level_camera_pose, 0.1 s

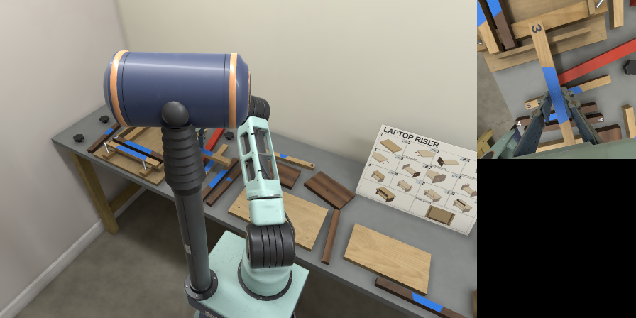R -154 875 999, 0 100 0, 49 0 87, 25. Base. Camera 991, 1 68 73, 100 -2 0
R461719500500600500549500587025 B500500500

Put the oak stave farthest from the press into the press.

R461719500500600500549500587015 B487531500
